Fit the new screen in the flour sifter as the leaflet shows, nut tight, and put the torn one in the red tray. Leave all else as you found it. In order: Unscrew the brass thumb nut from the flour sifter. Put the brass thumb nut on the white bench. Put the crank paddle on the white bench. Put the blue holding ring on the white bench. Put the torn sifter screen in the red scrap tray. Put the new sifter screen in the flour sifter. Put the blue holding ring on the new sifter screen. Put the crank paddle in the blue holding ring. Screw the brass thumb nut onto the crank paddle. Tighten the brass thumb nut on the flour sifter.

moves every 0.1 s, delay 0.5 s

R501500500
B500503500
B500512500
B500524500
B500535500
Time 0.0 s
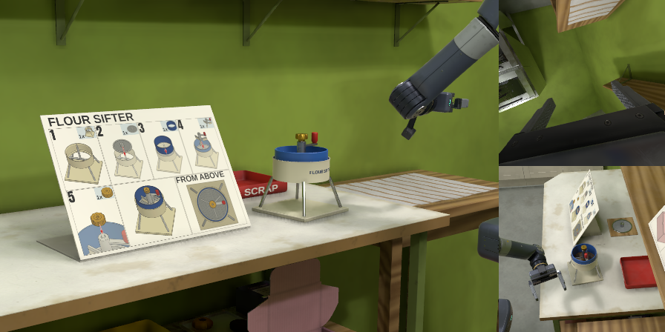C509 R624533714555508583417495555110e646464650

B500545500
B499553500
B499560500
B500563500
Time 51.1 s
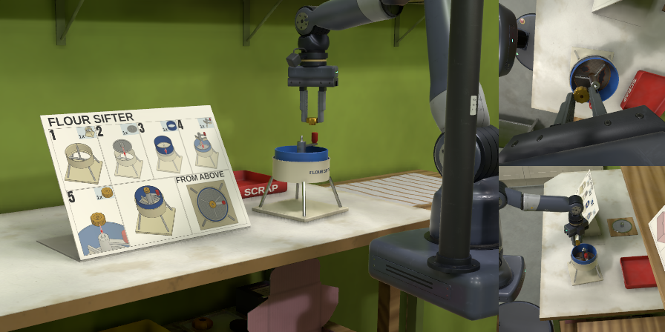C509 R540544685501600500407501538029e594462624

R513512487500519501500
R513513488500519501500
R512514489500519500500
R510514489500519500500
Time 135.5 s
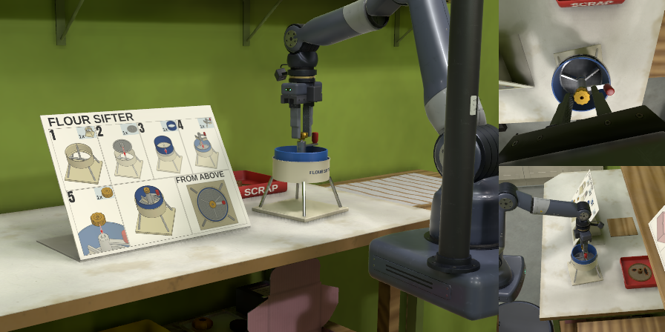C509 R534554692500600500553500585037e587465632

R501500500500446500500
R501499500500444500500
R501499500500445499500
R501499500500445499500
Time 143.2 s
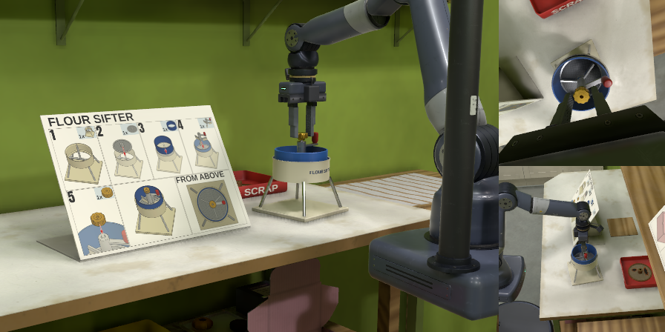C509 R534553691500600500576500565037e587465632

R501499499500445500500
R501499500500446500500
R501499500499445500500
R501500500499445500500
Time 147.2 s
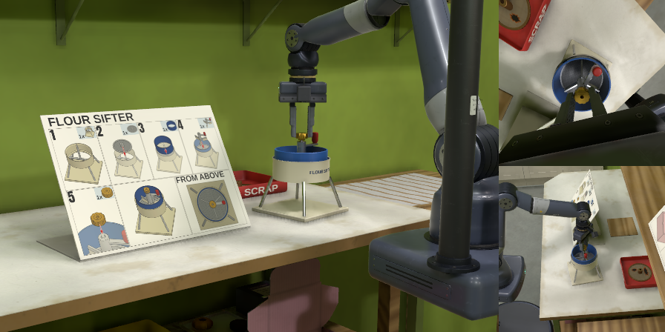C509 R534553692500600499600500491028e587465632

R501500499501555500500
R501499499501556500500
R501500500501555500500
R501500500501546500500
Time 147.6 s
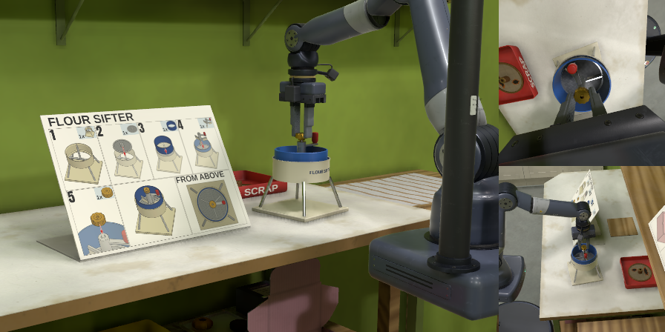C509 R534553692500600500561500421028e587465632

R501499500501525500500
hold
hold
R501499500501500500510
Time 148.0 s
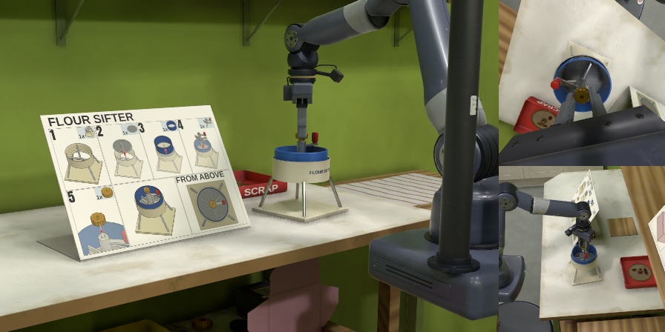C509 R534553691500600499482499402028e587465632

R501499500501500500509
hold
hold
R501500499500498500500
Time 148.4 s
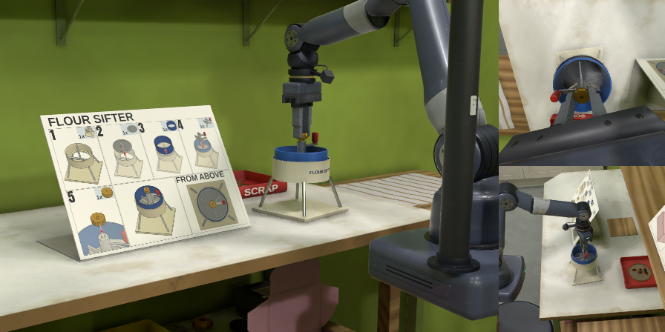C509 R534553691500600499443499418028e587465632

R501500499500481500500
R501499500500460500500
R501499500500448500500
R501500500500446500500
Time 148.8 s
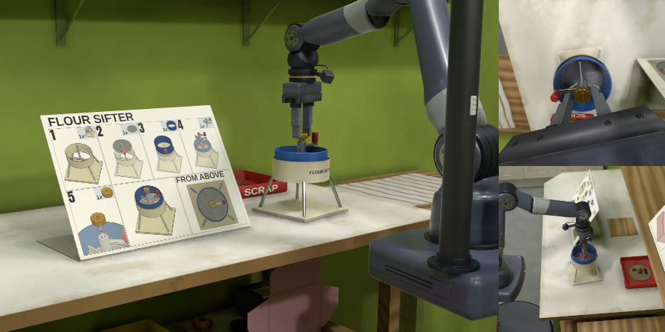C509 R534553691500600500443500418037e587465632

R501500500499445500500
R501499500499445499500
R501499500500445500500
R501500499500445500500
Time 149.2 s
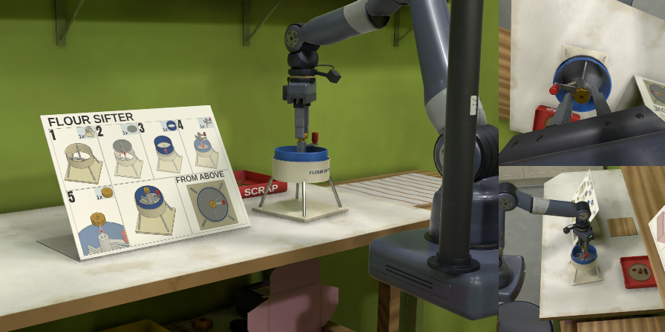C509 R534553691500600500480500402037e587465632

R501500499500444500500
R501499500499445500500
R501499500499445500500
R501500500500446500500
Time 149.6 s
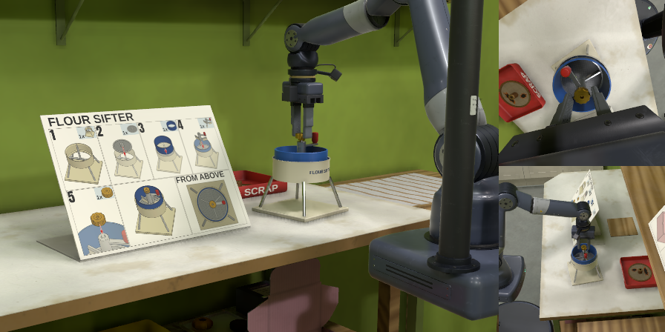C509 R534553692501600500558499418037e587465632

R501500499500445500500
R501499500500445499500
R501499500500446499500
R501499500499446500500
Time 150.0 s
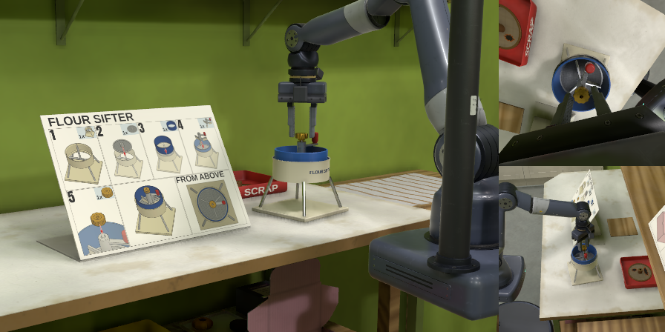C509 R534553691500600500599500488037e587465632

R501499499499445500500
R501500500500444500500
R501500500500444500500
R501499500500445499500
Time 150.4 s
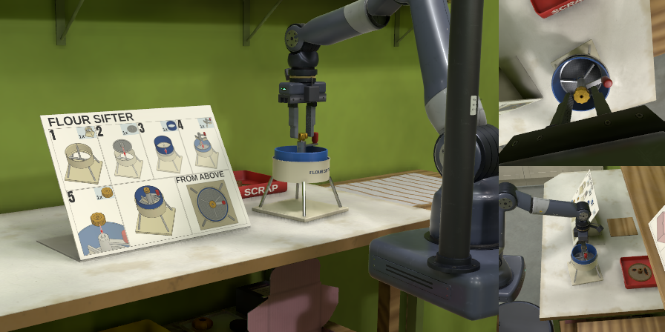C509 R534553692500600500569500572037e587465632

R501499499500445499500
R501500499500444500500
R501500500499444500500
R501499500499445500500
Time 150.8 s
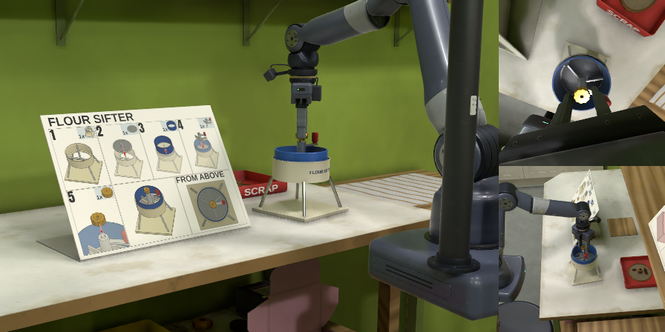C509 R534554691500600500503500600037e587465632

R501499500500445500500
R501499500500446500500
R501500499500444500500
R501500500500447500500
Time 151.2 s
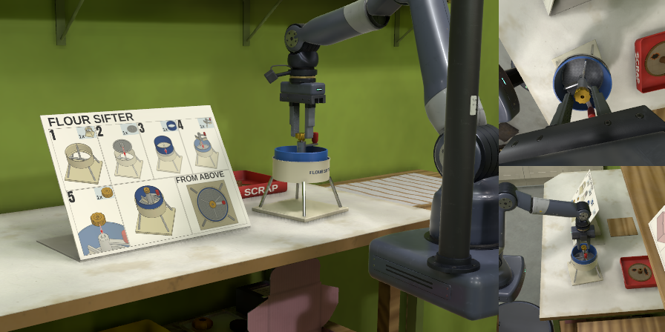C509 R534554691500600500429500570037e587465632

R501499500500464500500
R501499500500486500500
R501499499500497500500
R501499499500500500463
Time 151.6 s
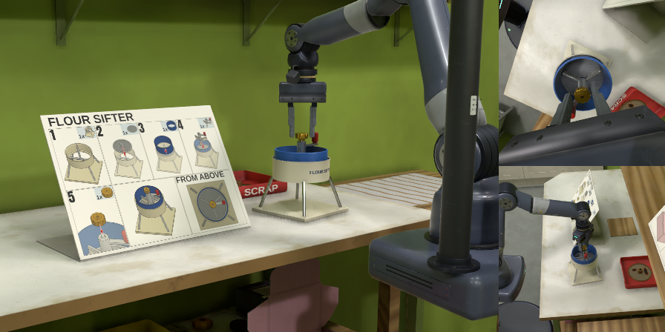C509 R534553692500600500400500495037e587465632

hold
R501500500
hold
R501500500500501500500
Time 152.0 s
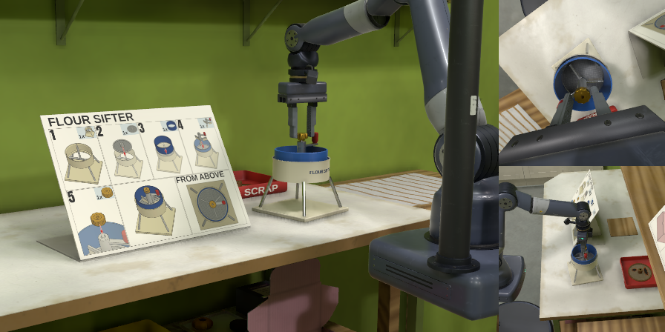C509 R534553691500600500411500454037e587465632

R501500500500519500500
R501500500500541500500
R501500500500552500500
R501500500501554500500
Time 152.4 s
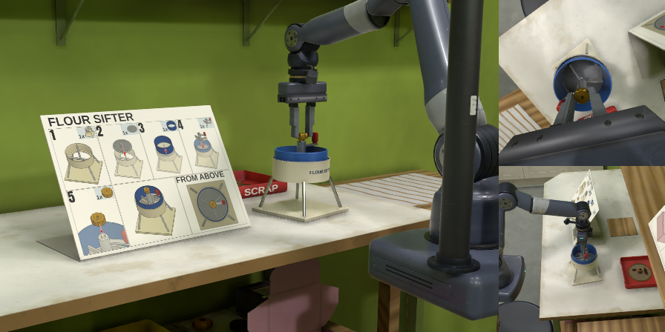C509 R534553691500600500411500454028e587465631

R501500500501555500500
R502500500501556501500
R502500500501555501500
R502500500501556500500
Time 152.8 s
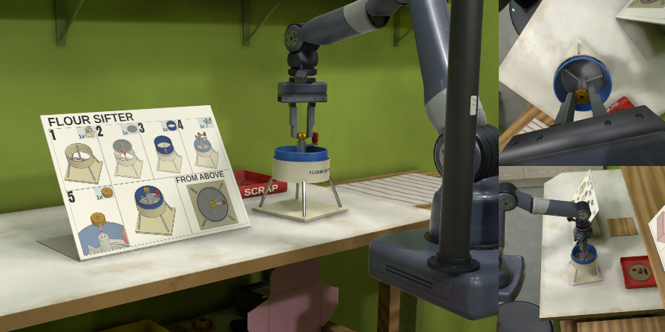C509 R534553691500600500400500492028e587465632

R502500500500554500500
R502500500500555500500
R502500500501555500500
R502500500501556500500
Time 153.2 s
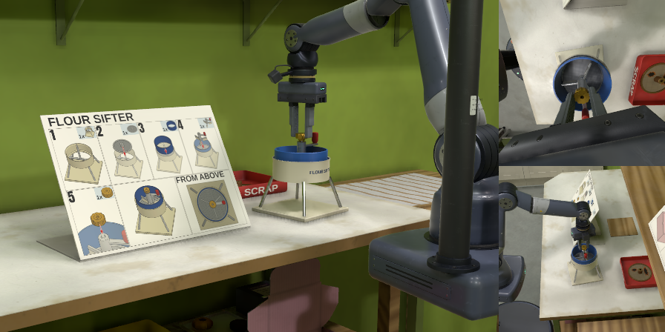C509 R534553691500600500434500575028e587465632

R502500499501556500500
R502500499501555500500
R502500499501555500500
R502500499501555500500
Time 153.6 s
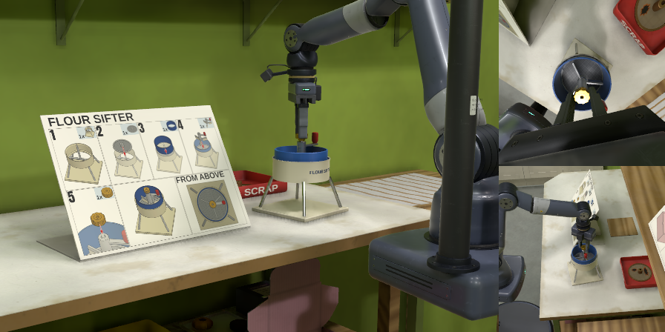C509 R533553692500600499510501600028e587466632

R502500499501555500500
R502500499501555500500
R502500499501555500500
R502500499501556500500
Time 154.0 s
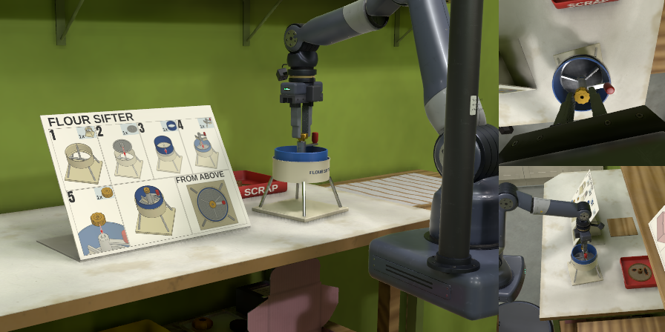C509 R534553692500600499574501567028e587466632

R501500499501555500500
R501500499500555500500
R501500499500555500500
R501500499500555500500
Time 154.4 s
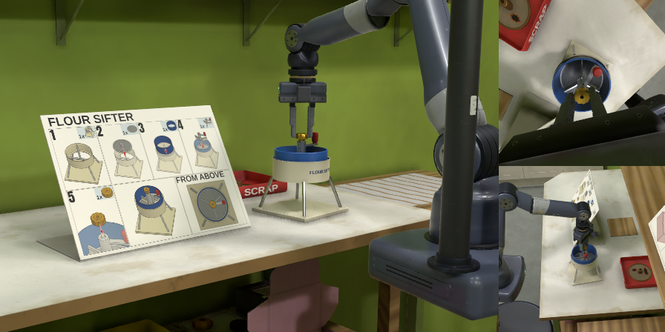C509 R534554692500600500600500492028e587465632

R501500499501555500500
R501500499501555500500
R500500499501556501500
R500500500501554501500
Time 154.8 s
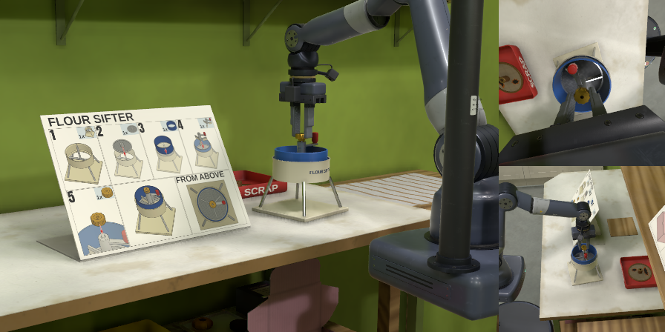C509 R534554692500600500561500421028e587465632

R500500500501537500500
R501500500501514500500
hold
R501500500501500500500
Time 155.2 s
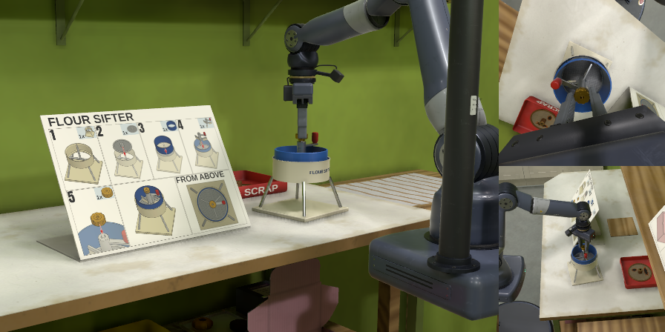C509 R534554691501600499483500401028e587465632

R501500500501500500510
R501500500501500500509
hold
hold
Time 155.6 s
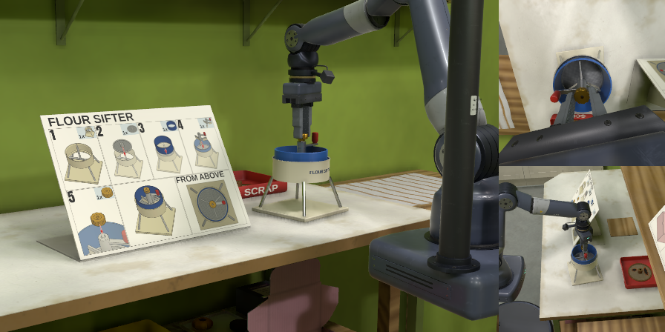C509 R534554691500600499443500418028e587465632

R501499500500498500500
R501499500500482500500
R501499500500460500500
R501499500500449500500
R501500500499446500500
